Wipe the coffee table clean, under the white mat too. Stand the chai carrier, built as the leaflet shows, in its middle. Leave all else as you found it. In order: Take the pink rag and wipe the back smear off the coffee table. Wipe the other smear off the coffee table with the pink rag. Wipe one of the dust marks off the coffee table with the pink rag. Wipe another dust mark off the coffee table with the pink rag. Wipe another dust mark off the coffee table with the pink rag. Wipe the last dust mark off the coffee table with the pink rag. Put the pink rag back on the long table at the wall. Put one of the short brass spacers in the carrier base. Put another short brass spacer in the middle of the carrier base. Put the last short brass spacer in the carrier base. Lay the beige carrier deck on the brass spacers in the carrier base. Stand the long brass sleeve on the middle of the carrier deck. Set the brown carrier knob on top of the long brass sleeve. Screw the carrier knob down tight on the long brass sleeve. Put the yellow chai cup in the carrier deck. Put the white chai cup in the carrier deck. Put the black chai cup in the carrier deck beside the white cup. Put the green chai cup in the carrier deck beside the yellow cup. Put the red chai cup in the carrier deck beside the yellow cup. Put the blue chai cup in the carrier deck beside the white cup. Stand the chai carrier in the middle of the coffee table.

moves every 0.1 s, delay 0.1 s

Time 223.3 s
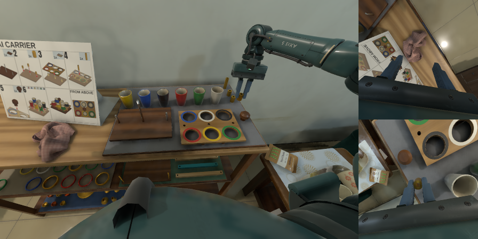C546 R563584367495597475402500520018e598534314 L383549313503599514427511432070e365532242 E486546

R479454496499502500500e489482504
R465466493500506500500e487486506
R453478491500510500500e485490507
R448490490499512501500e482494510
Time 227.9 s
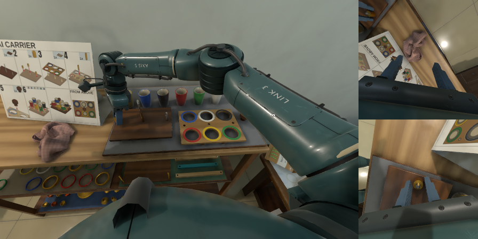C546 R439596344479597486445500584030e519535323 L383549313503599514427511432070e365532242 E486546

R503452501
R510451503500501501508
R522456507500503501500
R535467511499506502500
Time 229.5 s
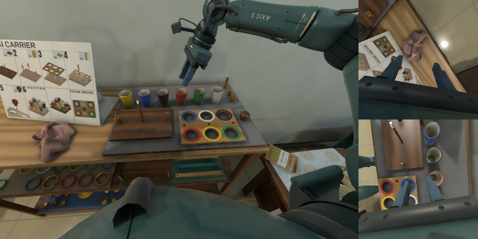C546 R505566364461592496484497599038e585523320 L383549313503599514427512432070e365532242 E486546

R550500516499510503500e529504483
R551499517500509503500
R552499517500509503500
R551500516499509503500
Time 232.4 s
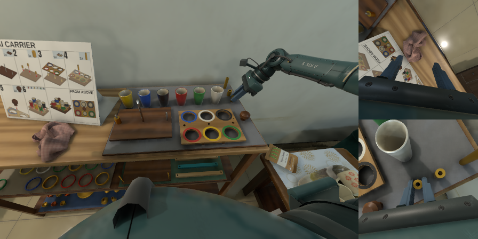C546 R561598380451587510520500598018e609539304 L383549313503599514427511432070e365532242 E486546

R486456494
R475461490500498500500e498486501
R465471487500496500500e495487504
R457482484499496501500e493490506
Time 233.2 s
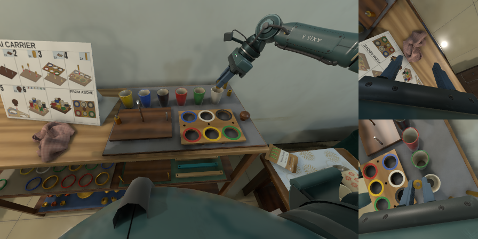C546 R535575371451587506513500599018e606531307 L383549313503599514427511432070e365532242 E486546

R453496482500496501500e483492513
R453495482500496500500e480490514
R453495481500496500500e477490515
R453495481500496501500
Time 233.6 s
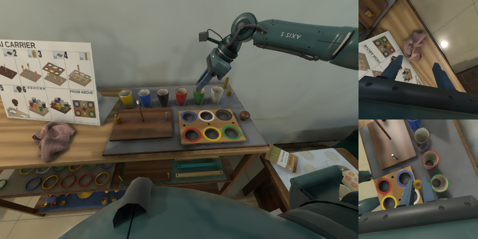C546 R514573363451587503507500600018e598527313 L383549313503599514427511432070e365532242 E486546

R453495482500496501500
R454495483500496500500
R453495482500496500500
R453495482500496501500e466490512
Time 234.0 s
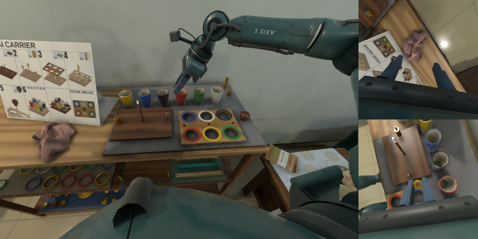C546 R493570355450587500501500600018e586524320 L383549313503599514427511432070e365532242 E486546

R455495482500496501500
R463496485500497500500
R471497489500498500500
R484498494
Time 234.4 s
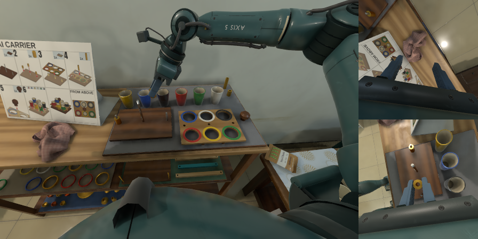C546 R474569348451587497495500600018e571520325 L383549313503599514427511432070e365532243 E486546

hold
R500500500
hold
R498500499
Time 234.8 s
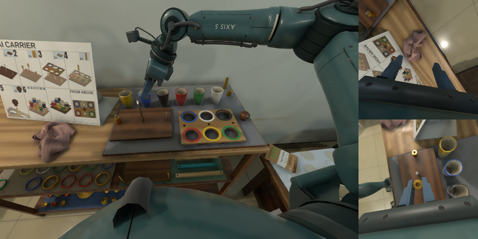C546 R469568346450587497494500600018e568520326 L383549313503599514427511432070e365532242 E486546

R490501498
R481502498
R483504498500499500500
R489507499
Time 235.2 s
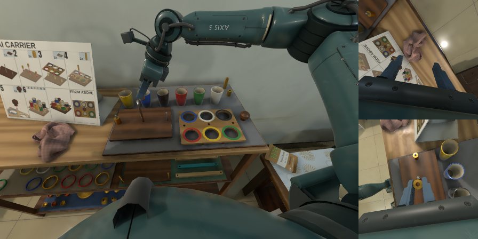C546 R464569346450587497494500600018e562520327 L383550313503599514427511432070e365532242 E486546

R495512500
R499518500
R500526500
R500533500
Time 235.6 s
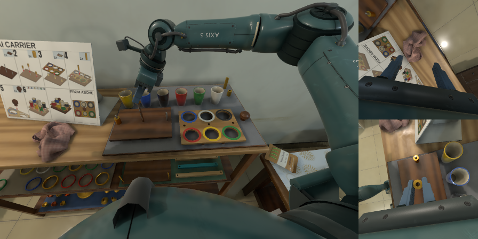C546 R462574346450587497493500600018e561522328 L383549313503599514427511432070e365532242 E486546

R500537500e498513503
R500536500
R501533500
R501529500
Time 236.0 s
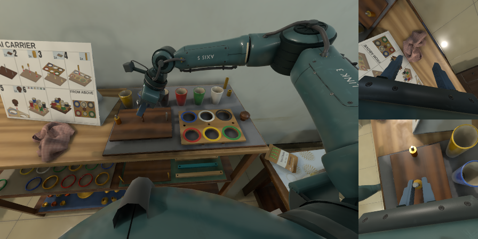C546 R462590346450587497493500600018e560529329 L383550313503599514427511432070e365532242 E486546

R500516500
hold
hold
R500501500500500500512
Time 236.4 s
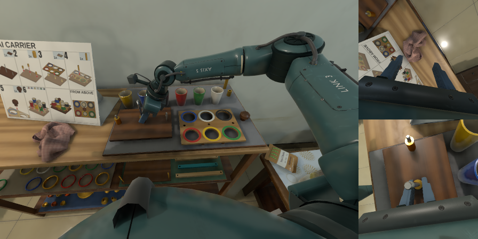C546 R462597346450587497494500600018e560533330 L383550313503599514427511432070e365532242 E486546

hold
hold
hold
R500491500
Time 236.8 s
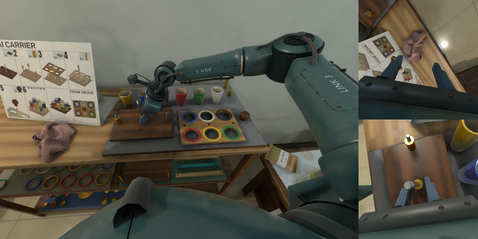C546 R462598346450587497494500600030e560533330 L383550313503599514427511432070e365532242 E486546

R500476500
R500462500
R500453500
R502449501
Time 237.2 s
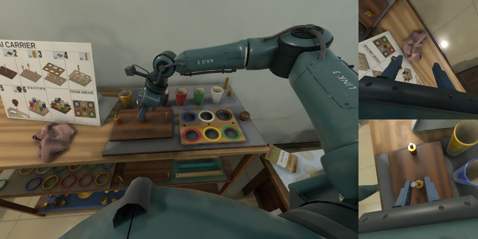C546 R462588346450587497494500600030e561528329 L383550313503599514427511432070e365532242 E486546

R504448502e504475493
R513453506500500499508
R525461512500500496500
R536473518500500494500
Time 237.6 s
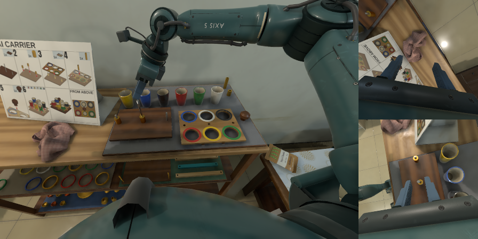C546 R465566347451587497494500600034e563518326 L383549313503599514427512432070e365532243 E486546

R544487522501500493500
R547496524501500492500
R549500524500500492500
R548501524500500492500e518499494
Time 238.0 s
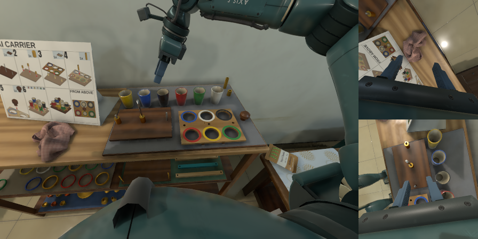C546 R484558356460592498494500600038e571516323 L383549313503599514427512432070e365532243 E486546

R548501524501500492500e516498494
R549501524501500492500e514499495
R549501524501500492500
R549501524501501492500
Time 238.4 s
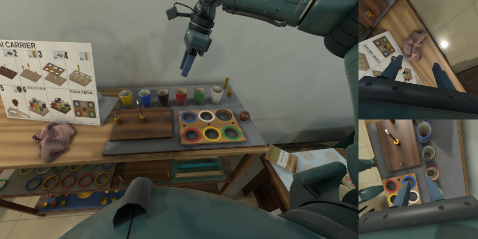C546 R505558366470595498493500600038e579516321 L383550313503599514427511432070e365532242 E486546

R549501524501500492500
R549500524500500492500
R548500524500500492500
R548501523501500492500
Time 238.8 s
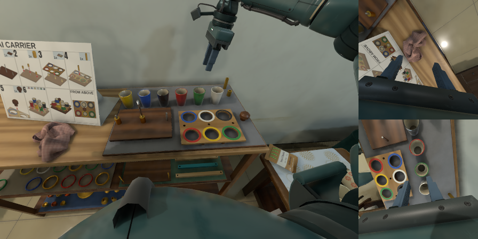C546 R527559377482598498494500600038e583517320 L383550313503599514427511432070e365532242 E486546

R549501523501500492500
R549505523501500492500
R546514523501500491500e494502503
R538526519501500492500
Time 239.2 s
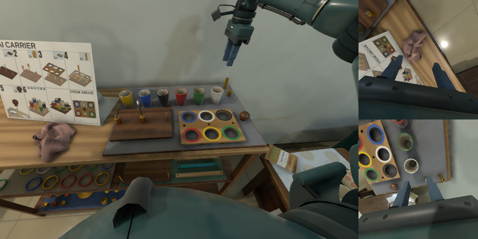C546 R552560388494600499493501600038e582518320 L383550313503599514427512432070e365532242 E486546

R525537513501500496500
R514547508
R506551504
R501547501
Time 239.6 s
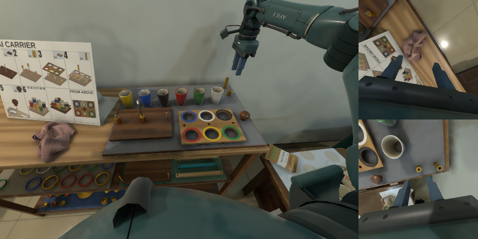C546 R562578393500600500494500600038e584526322 L383549313503599514427511432070e365532243 E486546

R499538500
R499525500
R500511500
hold
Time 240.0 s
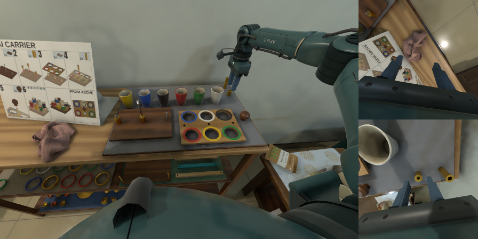C546 R562592393500600500494500600038e585531322 L383549313503599514427511432070e365532242 E486546

hold
hold
R499507500
R499515500
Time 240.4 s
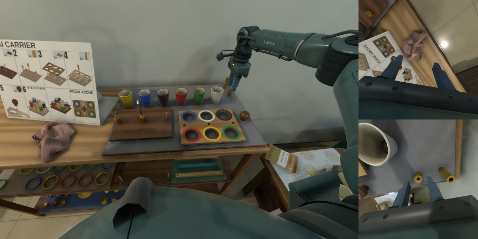C546 R562593393500600500494500600038e585531322 L383549313503599514427511432070e365532243 E486546

R499517500
R499514500500500500462
R500510500
R500506500
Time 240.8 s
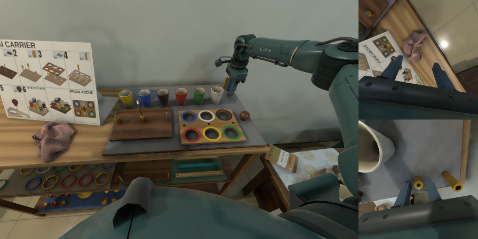C546 R561600393500600500494500600029e585534323 L383549313503599514427511432070e365532243 E486546

hold
R500501500
hold
hold
R500486500
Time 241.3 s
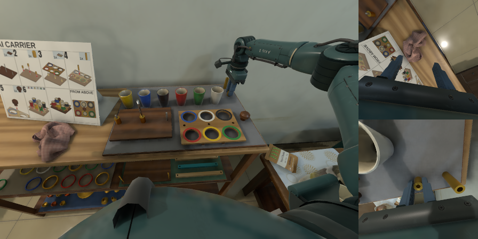C546 R561600393500600500494500600019e585535323 L383549313503599514427511432070e365532243 E486546

R499470499
R494458496
R486457491
R476464484e501479496
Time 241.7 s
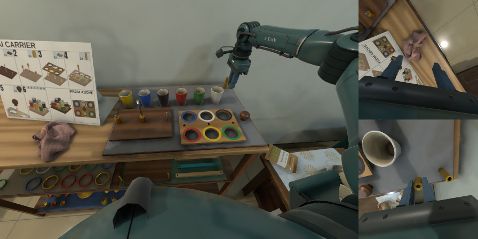C546 R559587392500600500494500600019e585530322 L383549313503599514427511432070e365532243 E486546

R466475478e501482495
R460487474e500488497
R458496473e498493499
R458500473e495495501
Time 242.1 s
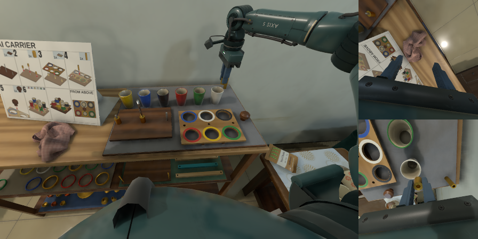C546 R544578382500600500494500600019e586523320 L383549313503599514427511432070e365532243 E486546

R457500472e492495502
R457500472e489494503
R457500472e486494504
R458500472e483494505
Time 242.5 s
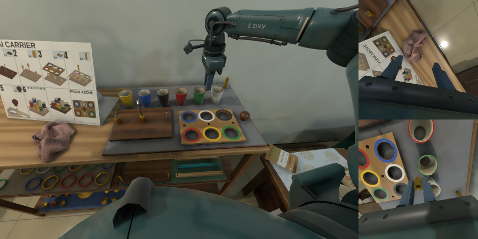C546 R525578369501600500494500600019e582520321 L383549313503599514427511432070e365532242 E486546

R458500472499500501500e481494505
R457500472
R457500472
R459502473
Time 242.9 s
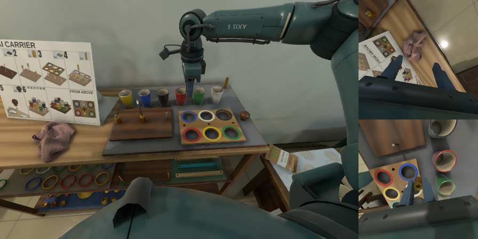C546 R506577357500600500494500600019e573517323 L383549313503599514427511432070e365532243 E486546

R461506474
R472514481
R485520490
R495515497
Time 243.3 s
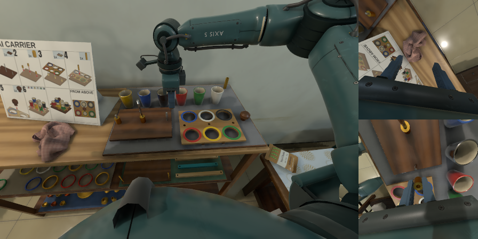C546 R491583348500600500494500600019e562518326 L383549313503599514427511432070e365532243 E486546

hold
hold
hold
hold
R493501500
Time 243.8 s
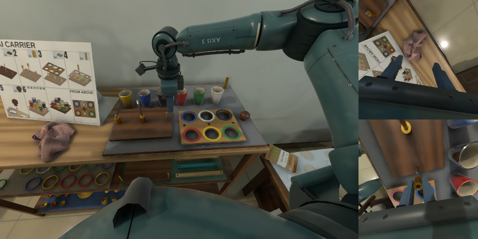C546 R491584347500600500494500600019e561519326 L383549313503599514427511432070e365532243 E486546

R486503499
R489506499
R496509500e496499500
R500514500e498503501
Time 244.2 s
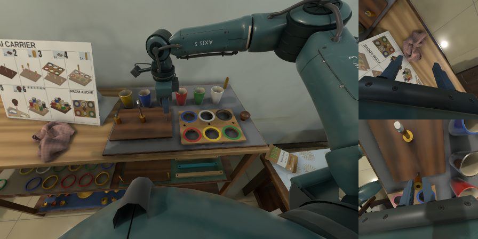C546 R487586347500600500494500600019e558519327 L383549313503599514427511432070e365532243 E486546

R500519500
R500523500
R500522500
R500514500
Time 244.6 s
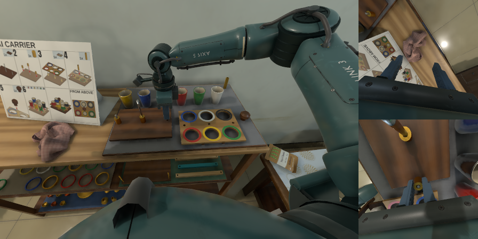C546 R487595347500600500494500600019e557522328 L383549313503599514427511432070e365532242 E486546

hold
hold
hold
R500501500500500500511
hold
